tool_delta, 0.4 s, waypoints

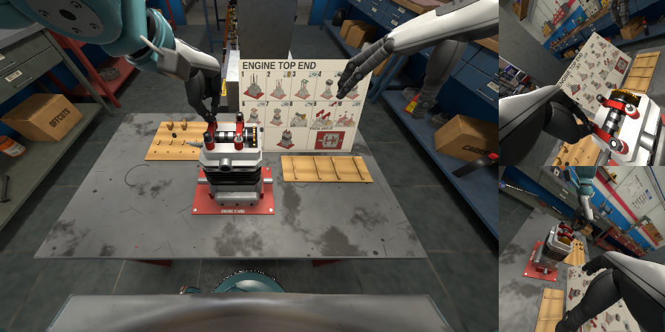R 217 165 250, 0 100 0, -86 0 50, 96, tips 16 -12 123, 21 105 124, 4 106 126. L -79 213 281, 1 100 0, -45 0 -89, 0, tips 17 -36 124, 16 -58 125, 7 -44 63. Base. Head 0 55. Camera 494, 0 82 57, 100 0 0

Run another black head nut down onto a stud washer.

R500500500500500500499t500500501i500501500m500500500 L501500499500500514499t501467484i507533481m500499499 B500500500 E499500
